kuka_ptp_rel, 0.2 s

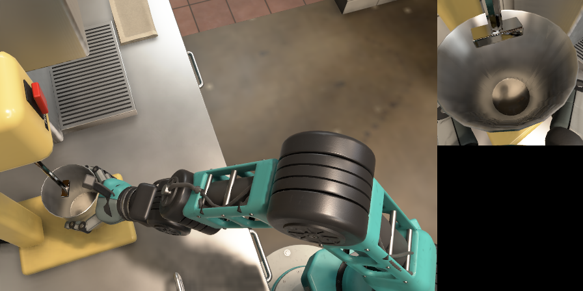R joints 32 29 121 0 -29 90, 527 -320 138, 73 -46 -51, -53 -85 0, 83, tips 0 -52 121, 19 45 123, 0 46 123, -19 42 123. Camera 350 -22 924, -12 -38 -92, -95 30 0

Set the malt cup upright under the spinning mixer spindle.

PTP_REL {A1 -0.01, A2 0.00, A3 -0.09, A4 0.01, A5 0.09, A6 0.01}
GRIP(83.6)
SET_thumb({thumb_x 0.0, thumb_y -17.2, thumb_z -0.6})
SET_index({index_x 0.0, index_y 10.0, index_z 0.0})
SET_middle({middle_x 0.0, middle_y 9.5, middle_z 0.0})
SET_ring({ring_x 0.0, ring_y 10.0, ring_z 0.5})
